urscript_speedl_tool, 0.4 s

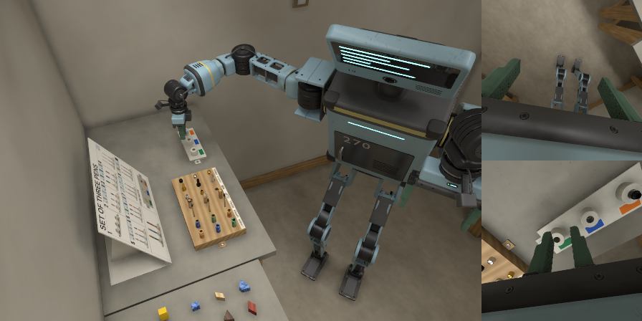R -262 881 1109, -1 100 0, 0 0 100, 25. L 395 575 445, 0 100 0, -85 1 53, 110. Base. Camera 988, -1 68 73, 100 2 0

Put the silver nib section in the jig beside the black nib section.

speedl(in_tool([-0.030, -0.221, -0.044, 0.00, 0.00, 0.00]), a=5) # right
rq_move(198) # right
speedl(in_tool([0.000, 0.000, 0.000, 0.00, 0.00, 0.00]), a=5) # left
rq_move(0) # left
set_base([0.000, 0.000, 0.000])
